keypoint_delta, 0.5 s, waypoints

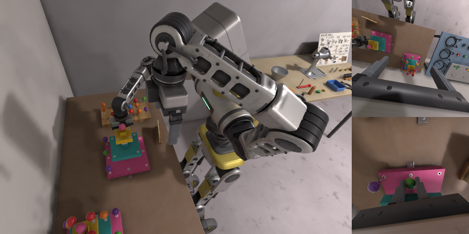R -213 879 706, 0 100 -9, 90 4 43, 26. L 7 356 337, 0 100 0, 30 0 -96, 110. Base. Camera 962, 6 71 70, 100 -9 0

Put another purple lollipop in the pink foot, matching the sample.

R501501501486499493513501506 L500500500 B500500500
